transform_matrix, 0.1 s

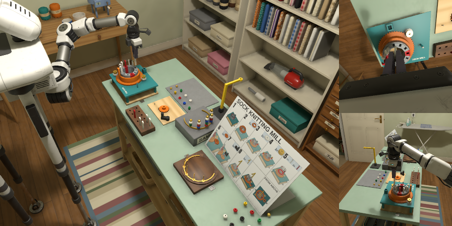R 705 126 213, -1 0 -100, 0 -100 0, 5. Base. Camera 179 -1167 1083, 36 62 -69, 86 -50 0
matrix: 1.000 -0.004 -0.008 0.705 -0.004 -1.000 -0.004 0.126 -0.008 0.004 -1.000 0.213; gripper: 0.005
base: 0.000 0.000 0.000

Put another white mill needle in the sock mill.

matrix: 1.000 -0.003 -0.004 0.704 -0.003 -1.000 0.003 0.133 -0.004 -0.003 -1.000 0.198; gripper: 0.000
